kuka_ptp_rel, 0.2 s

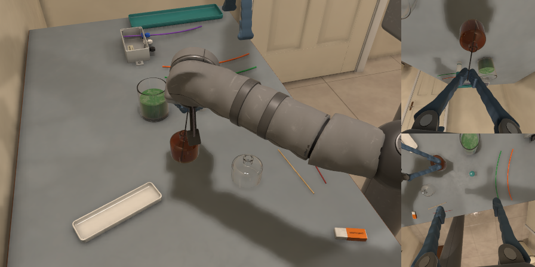R joints 94 59 -78 123 -125 127 -152, 419 -257 278, 0 0 -100, -13 -99 0, 124. L joints 68 4 -71 63 -110 82 -88, 565 -175 126, -14 -62 -77, 92 -37 13, 1. Camera 764 483 689, -24 -69 -69, -94 33 0

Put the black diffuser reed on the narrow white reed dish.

L: PTP_REL {A1 1.49, A2 -0.29, A3 0.11, A4 1.91, A5 -0.22, A6 0.76, A7 2.62}
L: GRIP(0.1)
